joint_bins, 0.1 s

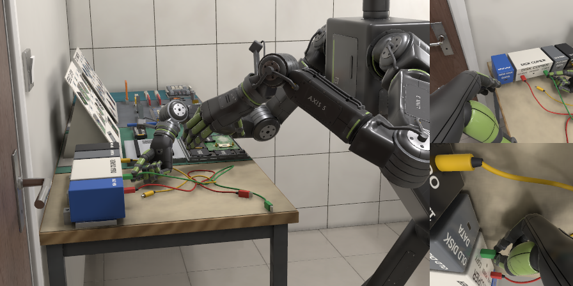R joints 36 16 -23 77 55 -68 151, 631 -77 42, 65 75 -11, -17 0 -99, 0, tips 12 41 124, 19 58 127, 6 44 69, -10 41 62, -21 40 56. L joints 36 56 -21 122 68 -71 58, 467 188 202, 1 -58 -82, -100 -2 0, 96, tips 15 12 123, 21 -106 124, 4 -106 125, -13 -107 122, -28 -104 102. Torso joints 440. Base. Camera 688 1448 515, -17 -95 -25, -98 18 -2

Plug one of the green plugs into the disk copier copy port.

128 128 128 128 128 128 128 0 128 129 127 128 127 127 128 128 128 128 128 128 128 128 128 128 128 128 128 128 128 128 255 128 128 128 128 128 128 128 128 128 128 128 128 128 128 128 128 128 128 128
